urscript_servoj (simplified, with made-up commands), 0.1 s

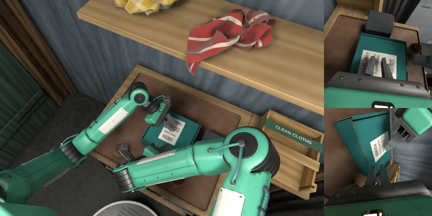R joints 98 -4 -127 120 -135 101 49, 482 0 123, 80 -22 -56, 58 2 82, 13. L joints 30 11 -23 98 61 -93 132, 587 25 110, 4 -71 -71, -100 -5 0, 19. Torso joints 718. Base. Camera 266 -96 901, 42 22 -88, 50 -87 1
right: servoj([1.7120, -0.0663, -2.2105, 2.0928, -2.3574, 1.7647, 0.8473])
right: rq_move(225)
left: servoj([0.5209, 0.1906, -0.3983, 1.7159, 1.0622, -1.6171, 2.3114])
left: rq_move(212)
set_torso([0.718])
set_base([0.000, 0.000, 0.0000])

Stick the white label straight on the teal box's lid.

right: servoj([1.7267, -0.0453, -2.2136, 2.1839, -2.3461, 1.8115, 0.8975])
left: servoj([0.4735, 0.2018, -0.4004, 1.7945, 1.0556, -1.6252, 2.3436])
set_base([0.000, 0.000, -0.0002])
